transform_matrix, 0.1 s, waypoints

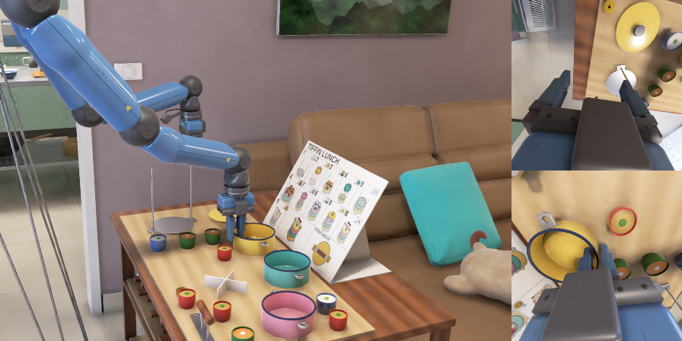R 581 -79 855, 0 0 -100, -100 1 0, 19. L 559 258 995, 0 0 -100, 0 -100 0, 94. Base. Camera 3 -1484 1539, 39 87 -31, 91 -40 3
right matrix: -0.008 -1.000 -0.003 0.581 -1.000 0.008 0.001 -0.079 -0.001 0.003 -1.000 0.855; gripper: 0.019
left matrix: 1.000 0.000 0.000 0.559 0.000 -1.000 0.000 0.258 0.000 0.000 -1.000 0.995; gripper: 0.094
base: 0.000 0.000 0.000

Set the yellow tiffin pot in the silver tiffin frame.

right matrix: 0.007 -1.000 -0.002 0.581 -1.000 -0.007 0.004 -0.079 -0.004 0.002 -1.000 0.852
